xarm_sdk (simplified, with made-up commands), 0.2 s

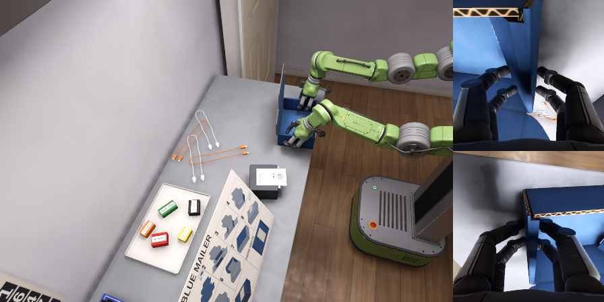R 646 -95 30, 20 13 -97, -12 99 10, 2, tips 18 -10 146, 18 9 146, -18 9 145, -18 -9 146. L 661 132 41, 46 -12 -88, -4 99 -15, 42, tips 18 21 147, 18 -38 147, -18 -27 146, -18 21 147. Base. Camera 579 966 1036, 27 -55 -79, -94 -32 -9
right.set_servo_cartesian([645.5, -94.6, 30.0, 173.9, 12.4, -174.5])
right.set_gripper_position(17)
right.move_thumb(18.5, -9.9, 145.6)
right.move_index(18.4, 8.6, 145.7)
right.move_middle(-18.4, 9.3, 145.3)
right.move_ring(-18.4, -9.5, 145.7)
left.set_servo_cartesian([660.6, 131.8, 40.8, -170.1, 26.4, -173.1])
left.set_gripper_position(284)
left.move_thumb(18.4, 20.5, 146.8)
left.move_index(18.4, -37.6, 147.1)
left.move_middle(-18.4, -26.6, 146.4)
left.move_ring(-18.4, 21.1, 146.6)
base.move(0.0, 0.0, 0.0)

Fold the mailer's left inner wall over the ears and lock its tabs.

right.set_servo_cartesian([644.8, -94.4, 26.2, 173.7, 12.1, -174.6])
right.set_gripper_position(0)
right.move_thumb(18.0, 17.5, 128.6)
right.move_index(18.4, -29.2, 118.3)
right.move_middle(-18.4, -29.2, 118.8)
right.move_ring(-18.4, 27.5, 121.7)
left.set_servo_cartesian([661.2, 135.1, 38.5, -171.2, 31.2, -173.2])
left.set_gripper_position(266)
left.move_thumb(18.4, 20.5, 145.8)
left.move_index(18.4, -36.2, 147.3)
left.move_middle(-18.4, -27.2, 146.3)
left.move_ring(-18.4, 16.1, 146.6)
base.move(0.0, 0.1, 0.0)
